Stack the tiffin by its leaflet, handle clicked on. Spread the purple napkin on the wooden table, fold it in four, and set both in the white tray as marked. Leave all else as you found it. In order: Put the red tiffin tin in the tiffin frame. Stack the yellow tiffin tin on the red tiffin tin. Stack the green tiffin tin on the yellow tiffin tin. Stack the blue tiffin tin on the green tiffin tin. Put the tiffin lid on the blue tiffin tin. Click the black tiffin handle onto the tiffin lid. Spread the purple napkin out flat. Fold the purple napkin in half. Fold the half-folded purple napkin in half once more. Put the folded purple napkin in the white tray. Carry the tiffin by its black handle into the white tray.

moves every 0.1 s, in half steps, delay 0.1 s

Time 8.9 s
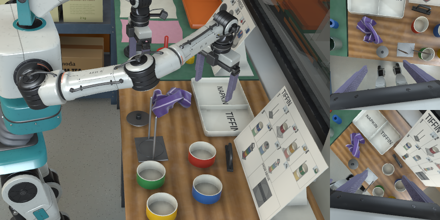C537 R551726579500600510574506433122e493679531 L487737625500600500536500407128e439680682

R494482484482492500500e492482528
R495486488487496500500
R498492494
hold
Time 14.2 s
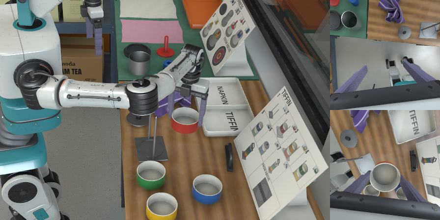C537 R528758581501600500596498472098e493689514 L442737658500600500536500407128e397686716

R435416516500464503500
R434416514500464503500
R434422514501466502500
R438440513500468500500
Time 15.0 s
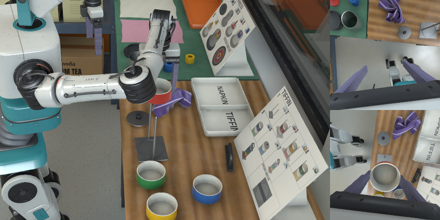C537 R504739586501600500599499516098e491680513 L442737658500600500536500407128e397686716

R494536502
R498522501
hold
hold
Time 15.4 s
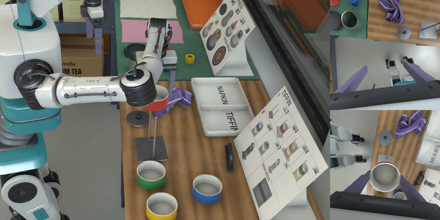C537 R503744587501600500598499517098e491682513 L442737658500600500536500407128e397686716

hold
R500514500
R499532498
R499556498
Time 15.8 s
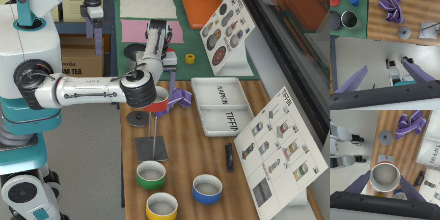C537 R503746586501600500598499517098e491683512 L442737658500600500536500407128e397686716

R500576500
R500592500e507538499
R500596500e506538498
R499598498e505538503
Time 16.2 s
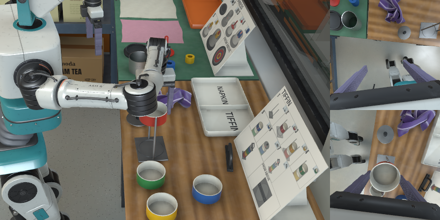C537 R503764586501600500598499517098e493690512 L442737658500600500536500407128e397686716

R500598500
R500596500
R500592500
R500574500
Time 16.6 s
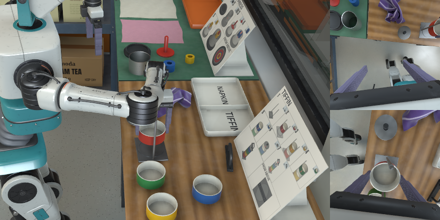C537 R503785586500600499598500517098e494700514 L442737658500600500536500407128e397686716

R500554500
R500534500
R500520500
R500510500
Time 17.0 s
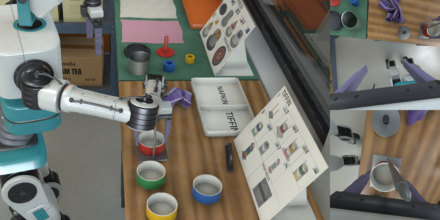C537 R503797586501600500598499517098e494707515 L442737658500600500536500407128e397686716

R500502500
hold
hold
R500502500500500500518
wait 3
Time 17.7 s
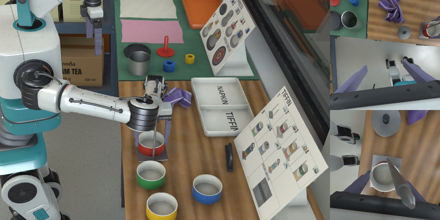C537 R503797586500600500598500517098e494707515 L442737658500600500536500407128e397686716

hold
hold
R500492500
R500478500
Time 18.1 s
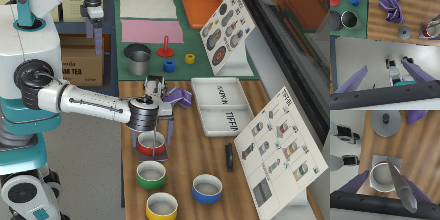C537 R503797586500600500598500517116e494707515 L442737658500600500536500407128e397686716

R500456494e499470490
R501434489
R504428471500500500506
R509436448
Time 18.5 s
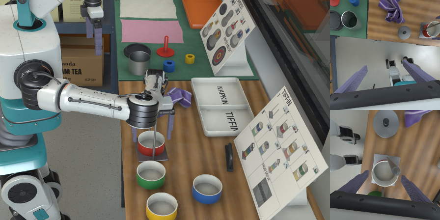C537 R503786584501600500598499518116e493700510 L442737658500600500536500407128e397687716

R511456426
R512482412
R514502405
R514514402e457500424
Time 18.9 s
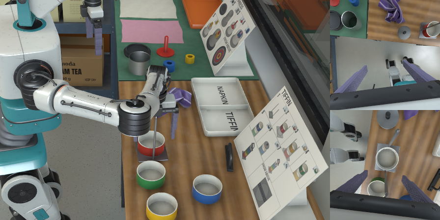C537 R505778570501600500598499517122e489698497 L442737658500600500536500407128e397687716

R513518400
R514518402
R512518403
R512518403
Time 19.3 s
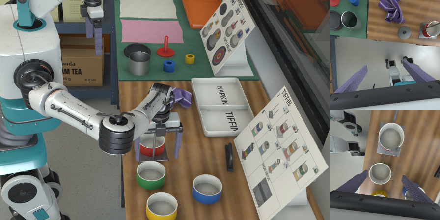C537 R508781548501600501598499518122e478699481 L442737658500600500536500407128e397687716

R514518402
R514518402
R512516406
R513516413
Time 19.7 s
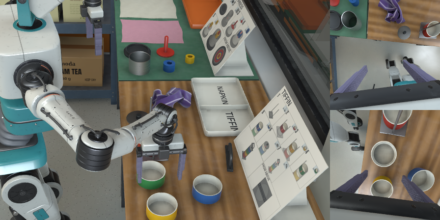C537 R512786524500600501598499518122e463703467 L442737658500600500536500407128e397687716

R512514427
R507510450
R504504471
hold
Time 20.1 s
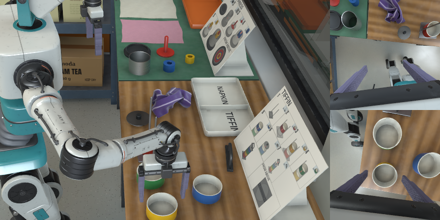C537 R514788511500600501598499518122e458703464 L442737658500600500536500407128e397687716

hold
hold
hold
R500510500
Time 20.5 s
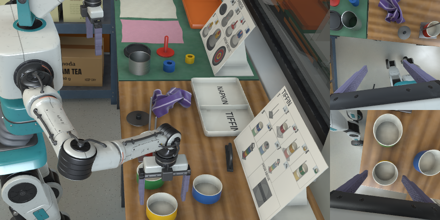C537 R514788510501600500598499517122e457703463 L442737658500600500536500407128e397686716

R500520500
R500532500
R500538500
R501534502
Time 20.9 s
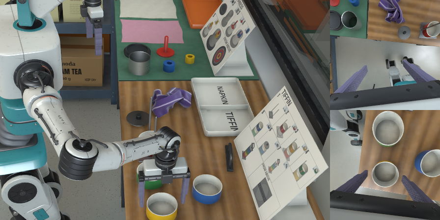C537 R514794510500600500598500518122e458704464 L442737658500600500536500407128e397686716

R501524502500500500500
R498512501
hold
hold
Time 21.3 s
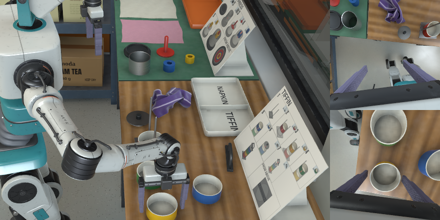C537 R514798510500600500598500518122e460705465 L442737658500600500536500407128e397686716

R500500500500500500463
R500502500
hold
hold
hold
